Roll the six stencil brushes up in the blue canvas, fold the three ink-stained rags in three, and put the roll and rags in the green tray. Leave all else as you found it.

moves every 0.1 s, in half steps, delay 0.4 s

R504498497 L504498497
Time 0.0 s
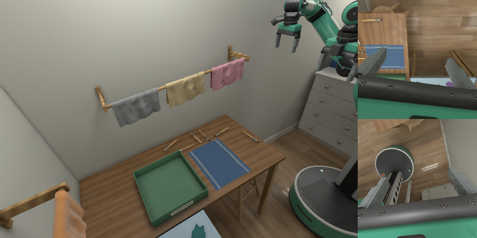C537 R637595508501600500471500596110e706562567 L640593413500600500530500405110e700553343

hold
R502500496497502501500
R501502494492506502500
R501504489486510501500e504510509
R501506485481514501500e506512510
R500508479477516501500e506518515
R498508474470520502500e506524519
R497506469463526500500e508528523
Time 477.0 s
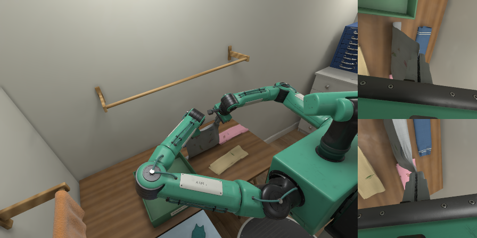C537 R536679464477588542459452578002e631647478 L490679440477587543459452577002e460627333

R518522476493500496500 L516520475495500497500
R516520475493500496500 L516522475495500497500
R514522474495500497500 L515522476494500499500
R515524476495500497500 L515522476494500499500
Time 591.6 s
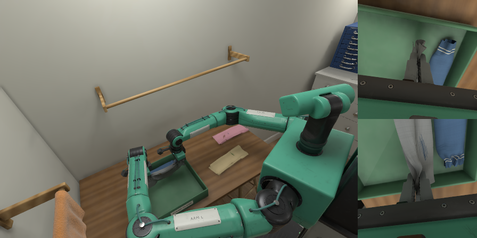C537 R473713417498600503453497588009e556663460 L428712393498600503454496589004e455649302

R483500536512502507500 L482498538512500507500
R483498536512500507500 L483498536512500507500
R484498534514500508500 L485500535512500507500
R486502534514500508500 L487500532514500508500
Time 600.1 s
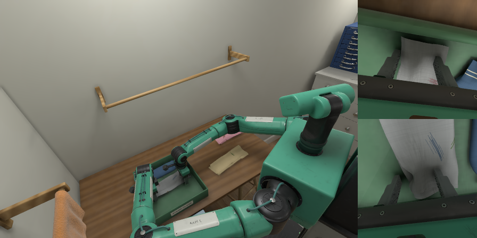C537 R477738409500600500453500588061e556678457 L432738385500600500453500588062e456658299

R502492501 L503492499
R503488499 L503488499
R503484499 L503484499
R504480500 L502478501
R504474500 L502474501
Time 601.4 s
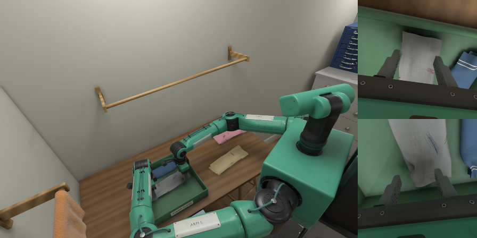C537 R477728409500600500453500589061e556673458 L432727385500600500453500588062e456655297

R502490501 L503490499e499492506
hold
hold
hold
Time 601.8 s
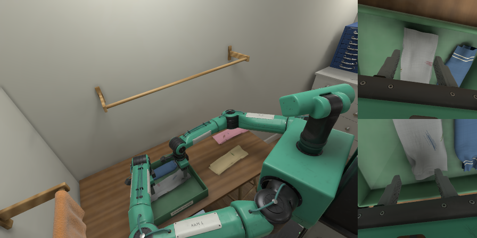C537 R477720409500600500453500588061e556670459 L432720385500600500453500588062e456653296

R507494504 L509494505
R513490509 L515488510
R523482517 L522480519
R530476523e518486530 L531474526
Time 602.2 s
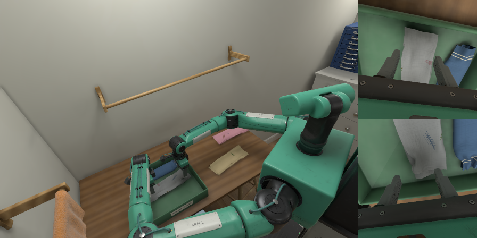C537 R477719409500600500453500589061e556669458 L432719385500600500453500588062e456652296

R537474529 L538472530
R539474533 L544472533
R548480538 L552478542
R557486545 L562486550e494490549
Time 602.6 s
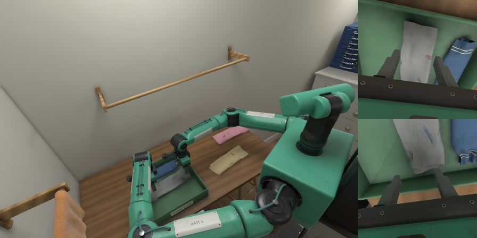C537 R481716412500600500453500589061e558667464 L436716389500600500453500588062e456651299

R566492554 L571494557e494490561
R572496560 L577496563e496490566
R574498561 L577498563
R575498559 L577498563
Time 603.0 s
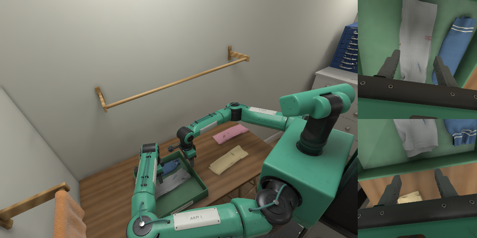C537 R489712420500600500453500589061e564666471 L445712397500600500453500588062e455649304

R575498559e572500553 L577498563
R574498561e577496551 L577498563
R574498561 L577498563
R572500560 L577498563e513494580
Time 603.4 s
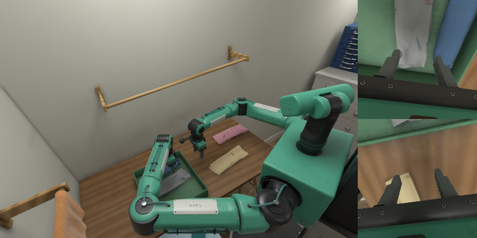C537 R505712433500600500454500589061e578668485 L462711411500600500453500588062e454647317

R572500560 L577498563e517496582
R575498559 L578498561e521496582
R575498559 L578498561
R573498558 L576498562
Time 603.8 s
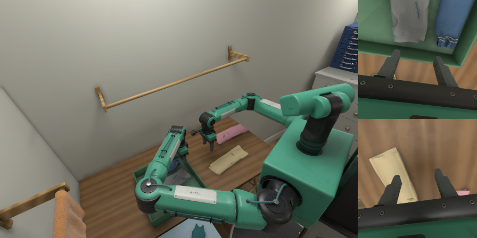C537 R521712446500600500453500589061e595668496 L478711425500600500453500588062e455646333

R572498560 L576498562
R572500560 L575500559e539502583
R571498557 L573500558501500498500e539500574
R570500556 L570502556e541506570
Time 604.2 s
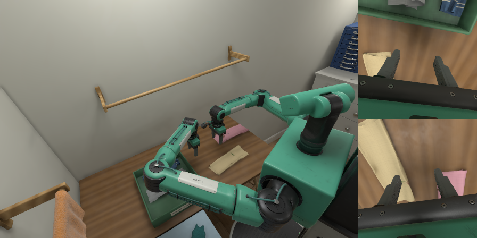C537 R537712460500600500454500589061e615668504 L495711439499600500453500588062e460645352

R566504554 L564508551e542512566
R560508549 L557514545e541510559
R555510546 L552516542
R551512544 L550516541
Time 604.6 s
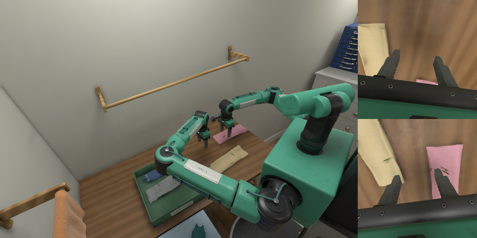C537 R553712473500600499453500589061e636668507 L512711453500600499453500588062e468645369

R549514540 L552516542
R549516540 L552516542
R550514541 L552516542
R550514541 L550516541e552510547
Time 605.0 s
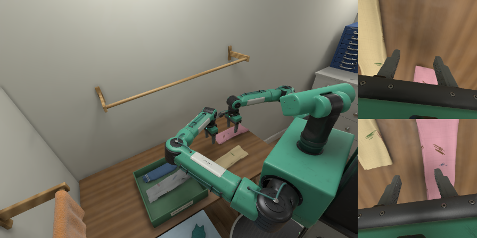C537 R568715486500600499453501588061e658667506 L526715465500600499453501588062e480648385

R549516540 L545518538e549514540
R547516539 L539520533502500501497e546516537
R541516534502500501500 L529524523504500502500e532520524
R533520527504500502500 L519526515e524518518
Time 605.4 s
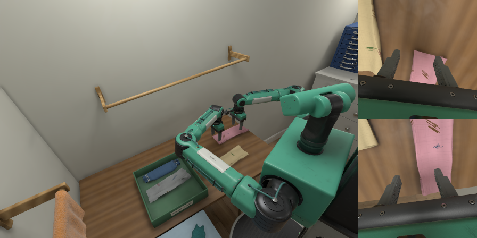C537 R579719496500600499453501589061e671667503 L538720475500600499453500588062e491651396

R523522520 L512526511504500500500e517516511
R516526516504500502497 L511524508505500503500e515518510
R512526511505500503500e510498494 L506518506e509514509
R511522508e509496496 L505512503
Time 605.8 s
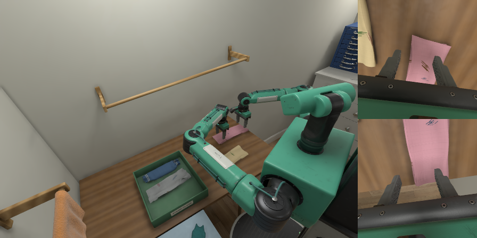C537 R588723504500600500453500588061e681666499 L544725481499600501453499588059e498654402

R506514506504500502500
R504510502
R503504499
hold
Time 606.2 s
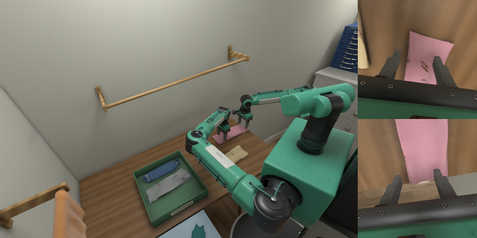C537 R591728507498600502453497588058e684667498 L546729483498600503453496588059e500657403

hold
hold
hold
hold
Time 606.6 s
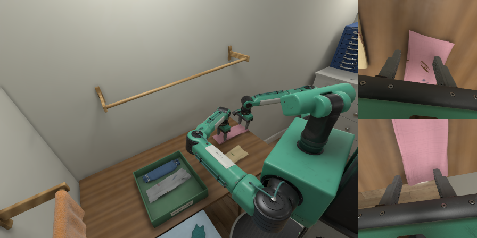C537 R592731508498600503453496588058e685667497 L546730484498600503453496588059e500657403

R496496495 L498500495
L497500494
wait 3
R500502496 L501500498501500498497
R500504496500500500497 L501504498
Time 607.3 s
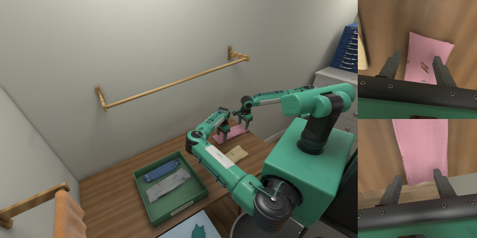C537 R592731507498600503453496588058e685667498 L546730483498600503453496588059e500657403

R500508496 L498508499
R502512496 L498512499
R502516496 L500516500
R502516496 L500516500
R500514496 L500514500502500501497
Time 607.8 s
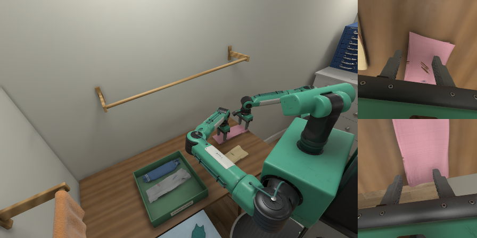C537 R592731507498600503453496588055e685667498 L546731483498600503453496588056e500658403

R500512496 L500512500
R502512496 L500512500
R501512498 L499512497
R501510498 L500512496
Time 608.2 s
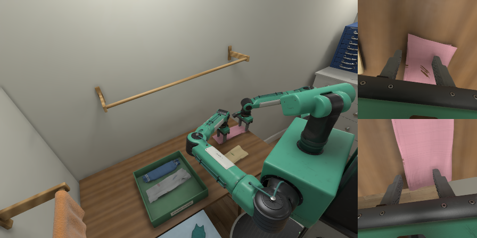C537 R592736507498600503453496588055e685668497 L546735484498600503453496588054e500661403

R499508497 L499510497
R499506497
R499504497 L501502498
R501500498
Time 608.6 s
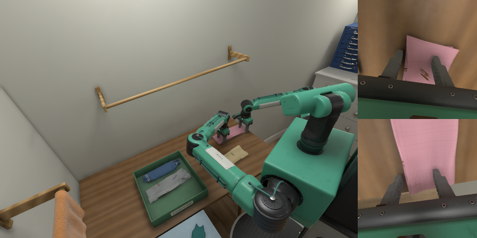C537 R592739507498600503453496588055e685669497 L546738484498600504453496588053e501662403

hold
hold
hold
R499498497501500498500 L499498497
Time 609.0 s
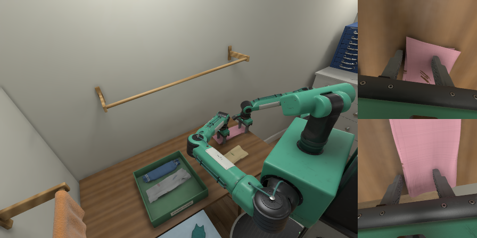C537 R592740506498600503453496588055e685669497 L546740484498600504453496588053e501663403

R499502497 L499502497499502497500
R501504498 L499504497
R501502498 L499504497500500500500
R501504498 L502504496
L502504496
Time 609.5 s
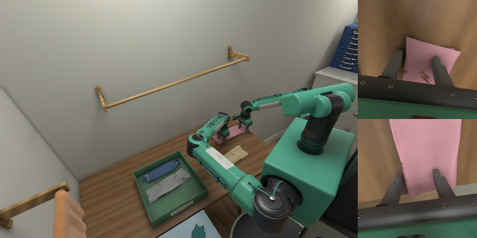C537 R592741506499600504453496588055e684670498 L546740484499600503454496589053e501664403

R500504500500500500493 L501506498500500500496
R499502502 L499506502
R497502505500500500492 L497504505500500500493
R496502507 L497504505
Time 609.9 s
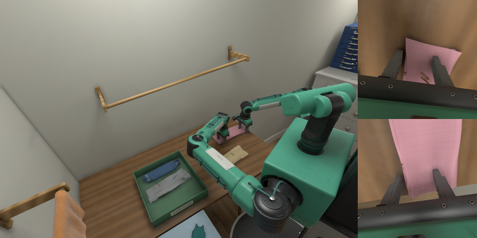C537 R592741506499600503453496588055e684670498 L545740484499600503454496589053e501664403

R497502505502500501495 L496504503501500498495
R496504503 L496504503
R496504503500500500494 L496504503500500500495
R497502505 L495504504
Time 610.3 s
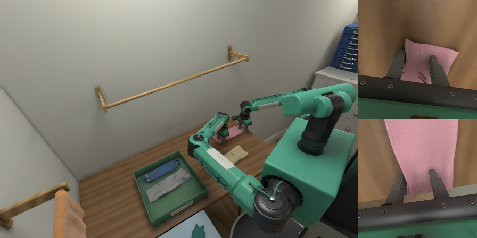C537 R592741507499600503453497588043e683670498 L545740485498600503454497589043e502664404

R497502505500500500495 L495504504498500499495
R496504503 L496504503
R497504501500500500495 L497506501500500500495
R496502503 L496504503
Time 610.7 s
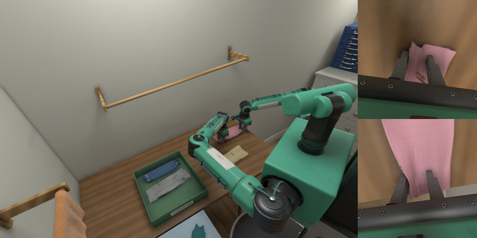C537 R591741508499600503453496588032e683670498 L545740486499600504454496589033e502665404

R498504504498500499494 L496504503500498500495
R497504505 L495504504
R498504504500500500495 L496506503498500499494
R498502504 L496504503
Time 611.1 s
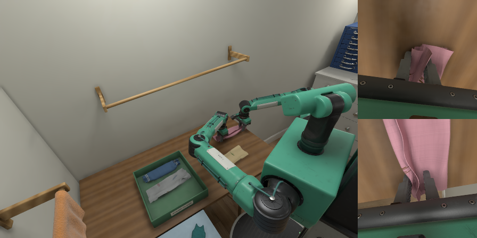C537 R590741510499600504453496588022e682670498 L544740487499600503454496589022e503665404

R498504504500500500494 L495504504500500500493
R495504504500500500494 L497504505500500500493
L496504503500500500495
R500502500 L497504501501500498495
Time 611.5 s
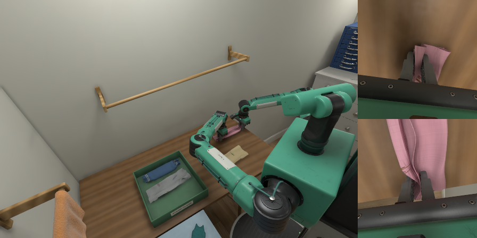C537 R590741511499600503453496588013e681670499 L543740488499600503454497588013e504665405

L498504499501500498495
R500504500
hold
hold
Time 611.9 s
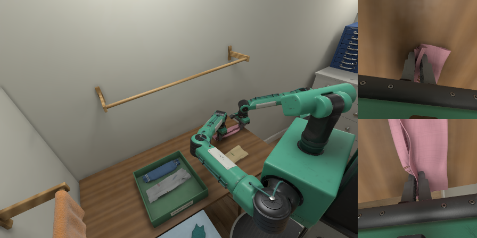C537 R589741512499600503453496588005e681671499 L543740489499600503454497589010e505665405

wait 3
R501502498 L498502499
hold
R501500498 L499500497
R501498498 L499498497
R499496497
R499494497 L499494497
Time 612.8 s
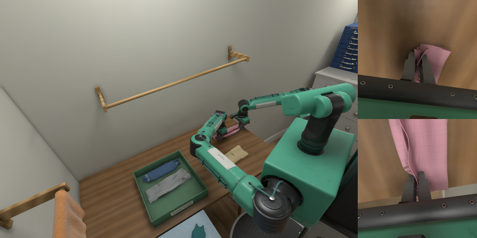C537 R589741512499600503453496588005e681671499 L543740489499600503454497589009e505666405

R499490497500500500495 L497490496
R499484497 L497484496
R499480497 L499480497
R498478499 L498478499
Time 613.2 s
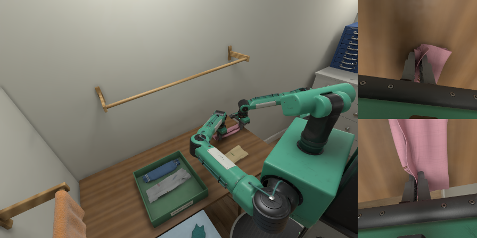C537 R589740512499600503453497588004e681671499 L543740489499600503454497589009e504666405

R498476499 L498478499
R496476498 L496478498
R497476496 L497476496
R497476496 L497474496
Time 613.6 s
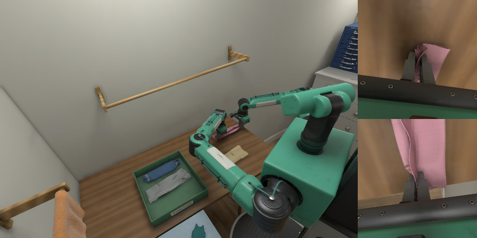C537 R589737512499600503453497588002e681670499 L542737489500600503454497589009e504664405

R497474496 L496474495
R494472494 L494474494
R493470492 L495470493
R493470492e494498503 L493468492e496478498
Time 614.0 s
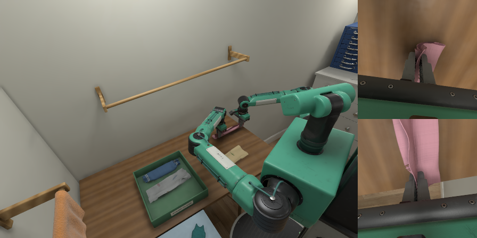C537 R588732512499600503453497588002e681669499 L542732489499600503454497589009e503662405

R495468493e491492504 L493470492
R495468493 L493470492
R493470492 L495470493
R493472492 L495470493
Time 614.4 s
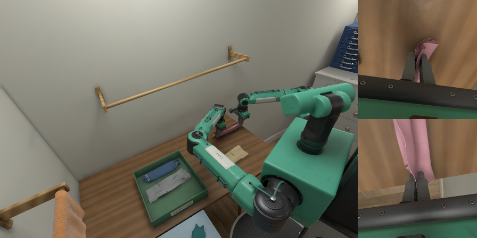C537 R587726511499600503453497588002e680668500 L540725489500600503454497589009e501657404

R495474493 L493474492
R497478494 L494480494
R497484496 L497486496
L499492497
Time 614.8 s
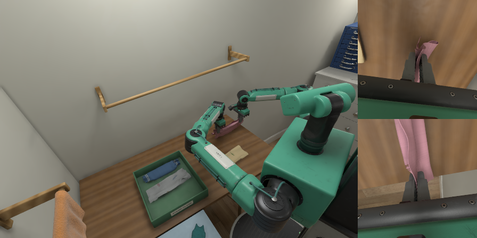C537 R585719510499600503453497588002e679666500 L539719487500600503454497589009e499654402

R499498497
hold
hold
hold
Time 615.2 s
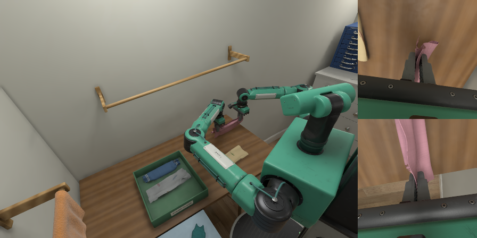C537 R585716510499600503453497588002e678665501 L538716487500600503454497588009e498652402

hold
hold
hold
hold
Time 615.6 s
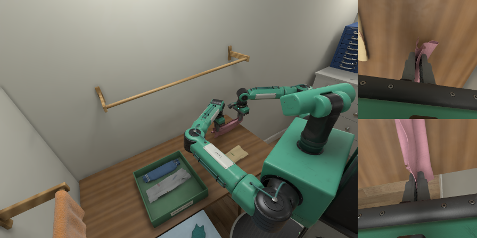C537 R585716510499600503453497588002e678665501 L538716487500600503454497589009e498652402

hold
hold
hold
R497494494 L497496494502500501500
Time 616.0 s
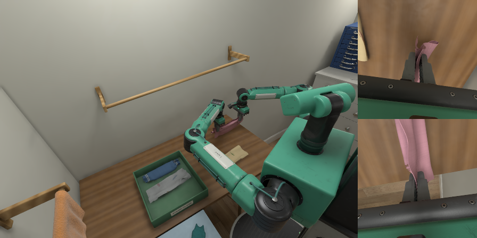C537 R585717510499600503453497588002e678665501 L538716487500600503454497589009e498652402

R494492490 L494494490
R490490485502498501500 L490490485502500501500
R485488482 L484486480
R478484477502500501500 L479484475501500503500
R475480470 L474482472503500504500
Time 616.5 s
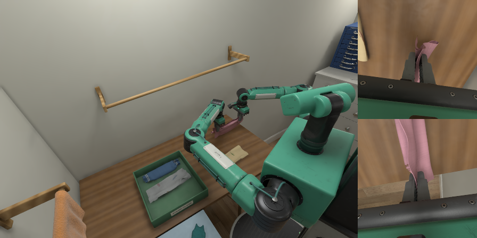C537 R585716509499600503453497588002e678665501 L538716487499600503454497589009e498652401

R473478467504500502500 L470478468e468484471
R467476464 L467476464502500501500e465482467
R464476462504500502500 L466478461504500502500e463486464
R463478459504500502500 L463478459504500502500e465486465
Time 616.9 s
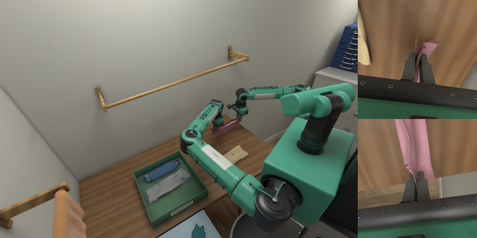C537 R580714505498600504453495588002e673665502 L534713483498600504454495589009e492650397

R461482458504500502500 L459480457504500502500e463486459
R458482456 L459482455504498502500
R455484453504500502500e444498511 L456486451504498502500
R453486449e438494509 L452486451504500502500
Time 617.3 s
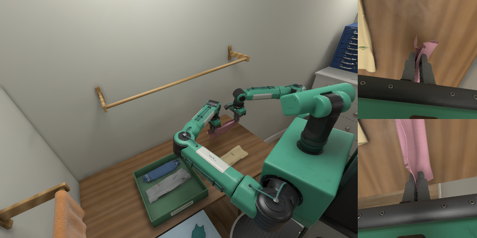C537 R574709499497600506453493588002e667665504 L528709476496600507454492588009e485646391

R449488447504500502500 L449488447503500504500
R447488446504500502500 L447490446503500504500
R447490446504500502500 L447488446504500502500
R447490446505500503500 L448490444e467494439
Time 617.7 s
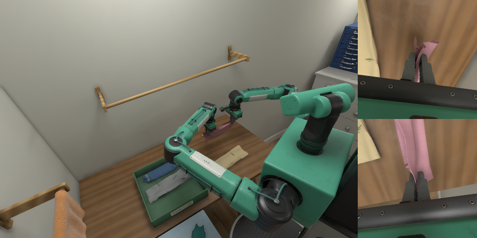C537 R563706488495599509453490588002e652664507 L517705465495599510453489588009e474643377

R449490447 L447490446504500502500
R449490447504500502500 L447490446
R447492446503500504500 L447492446504500502500
R445494447503500504500 L446492448504500502500
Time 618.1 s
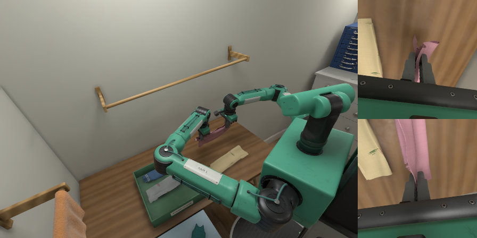C537 R551704477494599512453487588002e636664508 L505703454493599513454486587009e465642363

R445494450504500502500e423482483 L446494448504500502500e480498432
R446494448505500503500e428462481 L444496449503500504500
R445496450e428468477 L444496449503500504500
R444498451504500502500e428486474 L445498450504500502500
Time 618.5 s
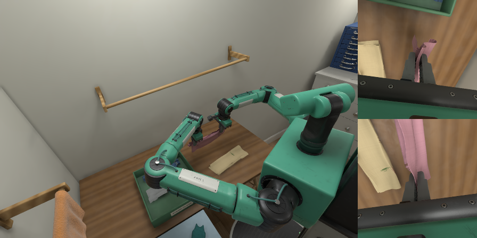C537 R539702465492599514454484587002e619664505 L493702442492599515454483587009e459642347

R444498451e428496470 L445498450
R445496450504500502500 L445498450502500501500
R447498451 L445498450503500504500
R446498452503500504500 L444498451503500504500
